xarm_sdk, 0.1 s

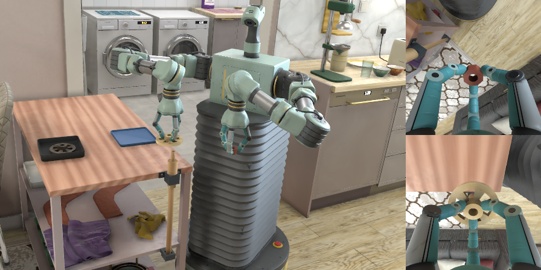R 424 -114 138, 0 0 -100, -50 87 0, 30, tips 0 -23 146, 20 12 145, -20 11 146. L 393 132 143, 0 0 -100, -67 74 0, 30, tips 0 24 146, 21 -11 146, -19 -10 144. Base. Camera 1716 757 784, -81 -46 -38, -51 85 7
right.set_servo_cartesian([423.6, -113.7, 138.5, 180.0, -0.2, -150.2])
right.set_gripper_position(177)
right.move_thumb(0.0, -23.2, 145.6)
right.move_index(19.7, 11.5, 145.1)
right.move_middle(-19.6, 11.0, 145.5)
left.set_servo_cartesian([392.8, 131.7, 142.6, -179.8, 0.1, -137.7])
left.set_gripper_position(178)
left.move_thumb(0.0, 23.9, 146.1)
left.move_index(20.6, -11.0, 145.8)
left.move_middle(-18.9, -10.3, 144.4)
base.move(0.0, 0.0, 0.0)

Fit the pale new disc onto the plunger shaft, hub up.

right.set_servo_cartesian([440.0, -82.5, 125.2, 179.8, 0.2, -150.2])
right.set_gripper_position(91)
right.move_thumb(0.0, -8.8, 139.3)
right.move_index(1.0, 2.1, 135.2)
right.move_middle(-0.9, 0.2, 135.2)
left.set_servo_cartesian([392.7, 132.1, 142.5, -179.8, 0.0, -137.7])
left.set_gripper_position(88)
left.move_thumb(0.0, 3.3, 136.6)
left.move_index(-3.8, 2.5, 131.8)
left.move_middle(5.7, 3.8, 127.7)
base.move(-0.1, 0.2, 0.0)
